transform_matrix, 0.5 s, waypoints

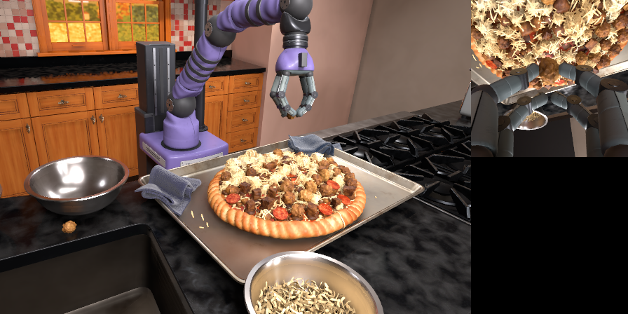R 673 -17 240, 26 -10 -96, 37 93 0, 19, tips 18 -18 147, 18 18 147, -18 9 144, -18 -10 144. Camera 1247 -636 488, -72 56 -42, 59 81 7
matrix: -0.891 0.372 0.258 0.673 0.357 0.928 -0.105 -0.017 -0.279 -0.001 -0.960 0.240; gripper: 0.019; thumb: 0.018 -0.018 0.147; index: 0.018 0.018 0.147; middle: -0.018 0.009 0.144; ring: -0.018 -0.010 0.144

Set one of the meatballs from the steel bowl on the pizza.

matrix: -0.948 0.080 0.307 0.680 0.103 0.993 0.061 -0.049 -0.300 0.089 -0.950 0.167; gripper: 0.005; thumb: 0.018 -0.012 0.145; index: 0.018 0.009 0.144; middle: -0.018 0.008 0.144
